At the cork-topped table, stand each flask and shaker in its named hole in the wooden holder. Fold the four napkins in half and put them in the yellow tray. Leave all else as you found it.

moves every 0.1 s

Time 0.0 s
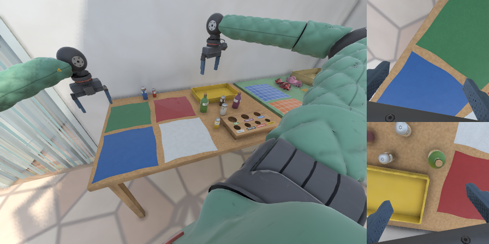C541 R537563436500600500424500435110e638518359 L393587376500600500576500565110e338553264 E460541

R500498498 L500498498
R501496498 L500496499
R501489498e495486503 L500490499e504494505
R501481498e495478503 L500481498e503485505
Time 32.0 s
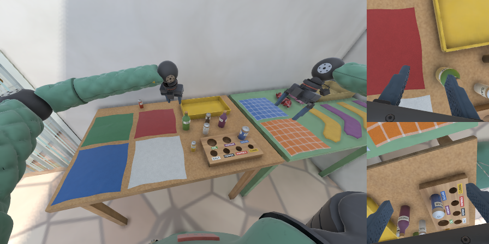C542 R629596375471596495516500401110e692547260 L484598402506593537599500483054e365558331 E488542

L454498520501492500500
L453498520500492500500
L455498520500492500500
L455499521500491500500
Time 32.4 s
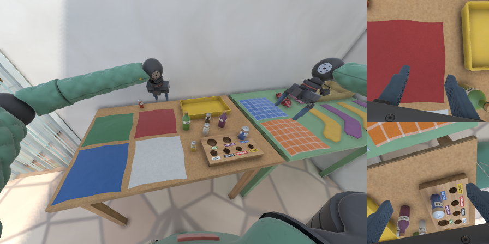C542 R629596375471596495516500401110e692547260 L464598411502593537600500495054e356558324 E488542

L455501522500491500500
L457503522500492500500
L458506524501493500500
L461508526501495500500
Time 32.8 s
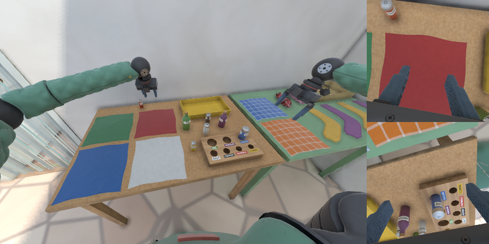C542 R629596375471596495516500401110e692547260 L445600421498593537600500507054e350559319 E488542

L462510528500495500500
L463512528500495501500
L463514529501495501500
L465514530501495500500
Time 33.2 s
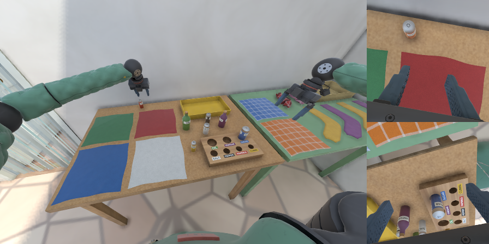C542 R629596375471596495516500401110e692547259 L429606434494593537599500514054e349561318 E488542

L468517528501495500500
L471522527501496500500
L478528524
L485532522500499500500
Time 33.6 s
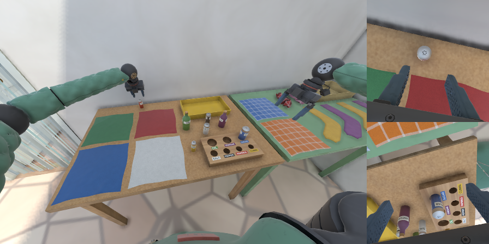C542 R629596375471596495516500401110e692547259 L418614445493593537598500520054e351565320 E488542

L490536519
L494537516
L497532512
L497524508
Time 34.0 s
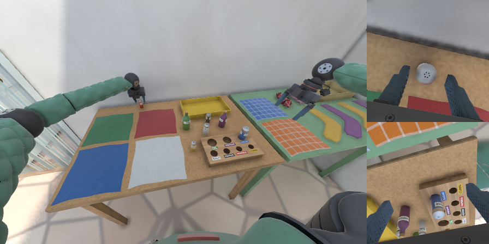C542 R629596375471596495516500401110e692547259 L414632454492593536598500520054e357572323 E488542

L498511504
hold
hold
hold
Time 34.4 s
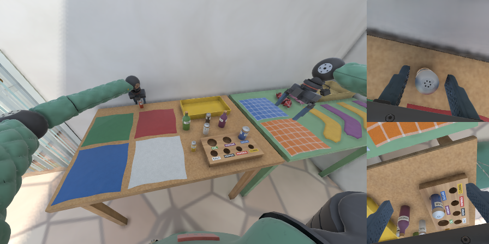C542 R629596375471596495516500401110e692547259 L414635455492593537598500520054e358574323 E488542

hold
hold
L500499499
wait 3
L498504499
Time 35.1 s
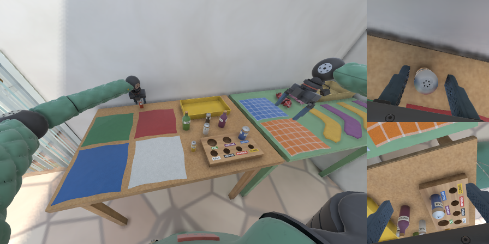C542 R629596375471596495516500401110e692547259 L414635455492593537598500520054e358574323 E488542

L497508499
L498506498
L499500499501499500500
L499498499
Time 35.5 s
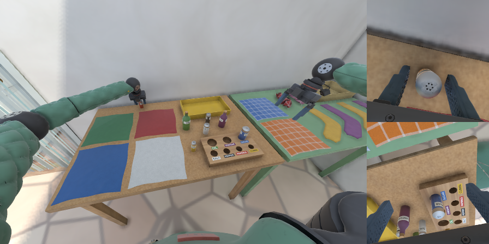C542 R629596375471596495516500401110e692547259 L413638455492592537598500521054e358575323 E488542

L499498498500500500500
hold
L500499499500500500495
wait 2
L499498499
hold
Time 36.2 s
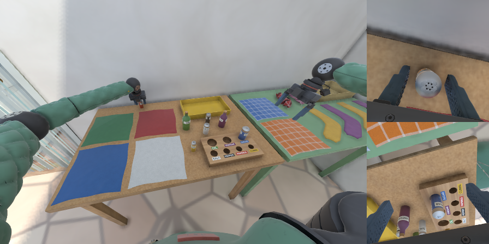C542 R629596375471596495516500401110e692547259 L413638455492593537598500521054e358575323 E488542

hold
hold
L499498499500500500495
hold
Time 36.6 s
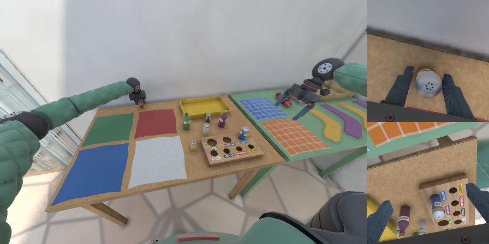C542 R629596375471596495516500401110e692547259 L413638455492593537598500521044e358575323 E488542

L500499499500500500495
L500499498
L499498498500500500495
L499498499
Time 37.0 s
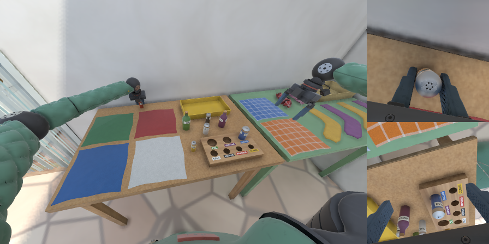C542 R629596375471596495516500401110e692547259 L413638455492593537598500521034e358575323 E488542

L499498499500500499495
hold
L499499499501500500495
hold
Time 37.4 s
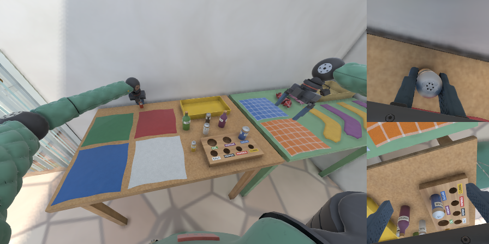C542 R629596375471596495516500401110e692547259 L413638455492593537598500521030e358575323 E488542

L500499499500500500495
hold
hold
L500494498
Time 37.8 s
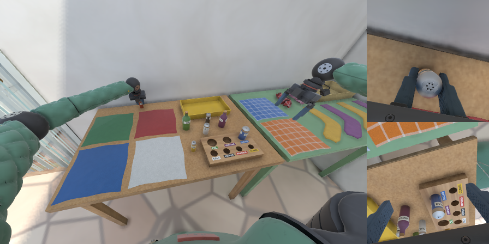C542 R629596375471596495516500401110e692547259 L413638455492593537598500521029e358575323 E488542

L500488497
L500480496500500500504
L500474495
L502466492
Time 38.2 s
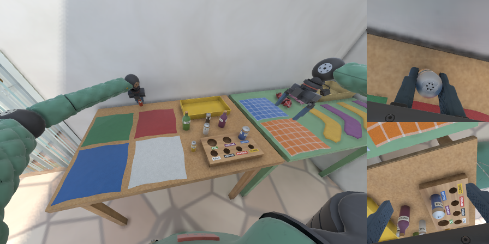C542 R629596375471596495516500401110e692547259 L414631454492593537598500521029e356572323 E488542

L506463487
L514465479499502500500
L521468472499504500500
L527470466500504499500
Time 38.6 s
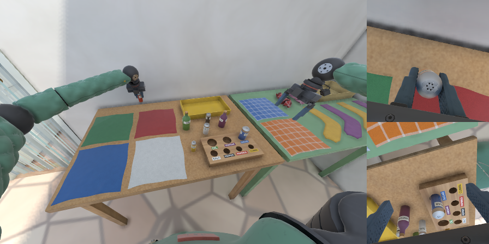C542 R629596375471596495516500401110e692547259 L420616446493593537598500518029e352565320 E488542

L529474463500504499500
L531474462500504500500
L532474462499504500500
L532478463499504500500
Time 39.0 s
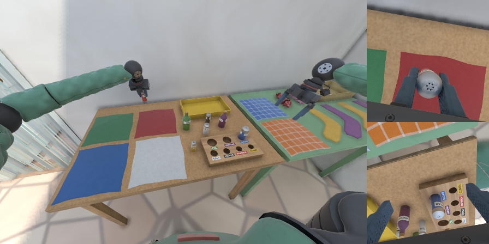C542 R629596375471596495516500401110e692547259 L433605430495593537599500513029e349560318 E488542

L534480463500505500500
L536483463500505499500e507500506
L537486464499506499500
L539491465499506500500
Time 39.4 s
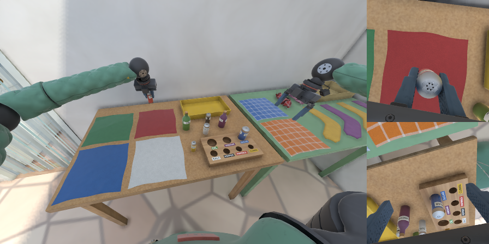C542 R629596375471596495516500401110e692547260 L449599415499593537600500505029e349559318 E488542

L540494466500506500500
L542497467500506500500
L544498466500507500500
L543498467500506500500
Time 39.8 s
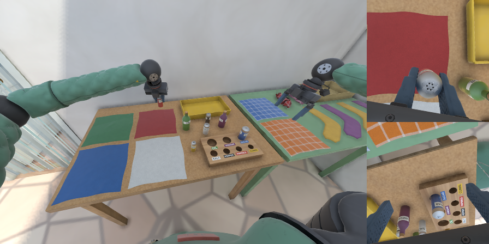C542 R629597375471596495516500401110e692547260 L467597401501593537600500495029e354558323 E488542

L544499466500506499500
L543499466500506499500
L542499467499507500500
L542498467499507500500
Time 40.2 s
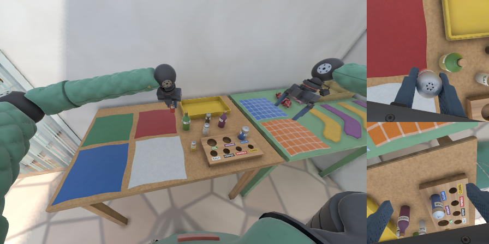C542 R629596375471596495516500401110e692547260 L486597387505593537599500486029e363558330 E488542

L542498467500506500500
L543499468500506499500
L544500470500506499500
L545502471500506500500
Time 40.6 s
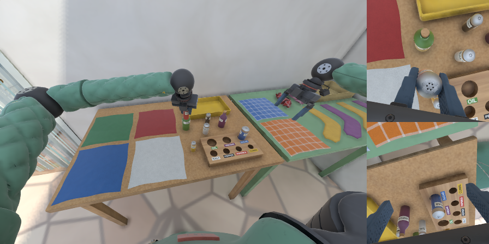C542 R629596375471596495516500401110e692547260 L505598374509593536597500477029e376559338 E488542

L545503473500505500500
L547506476500505500500
L548508479500504499500
L548509481500503499500
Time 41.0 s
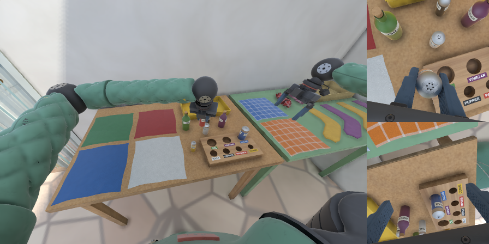C542 R629597375471596495516500401110e691547260 L526601364511593535595500470029e394560345 E488542

L549510482501503500500
L550511483501503500500e555512512
Re499504507 L549512484500503499500
L549512484500503499500
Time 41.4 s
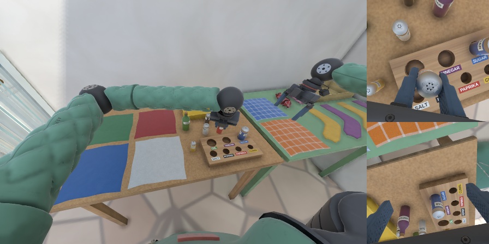C542 R628596375471596495516500401110e691547260 L548606357513593535594500466029e416564351 E488542

L549512484500503500500
L549511484501503500500
L545514485501503499500
L534519488
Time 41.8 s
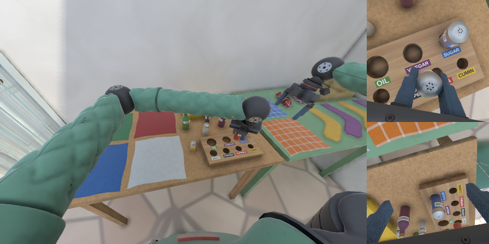C542 R628596375471596495516500401110e691547260 L569612351514593535593500462029e437565353 E488542

L521524493500501499500
L509526496
L501525498e506519497
L499519499
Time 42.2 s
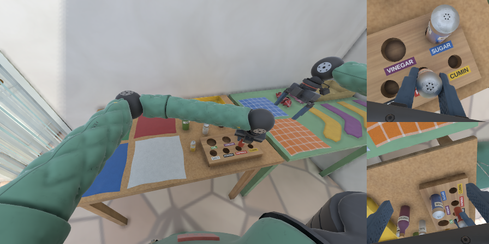C542 R628596375471596495516500401110e691547260 L575624349515593535592500461029e442572352 E488542

L499511499
L499505499
hold
hold
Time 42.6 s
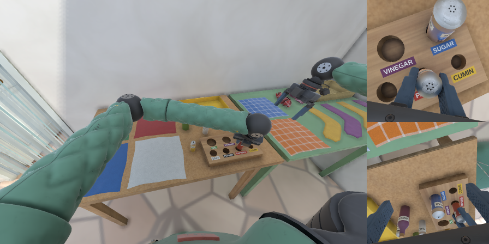C542 R628596375471596495516500401110e691547260 L575627349515593535592499461029e442574351 E488542

hold
hold
hold
L499497498
hold
L499498499
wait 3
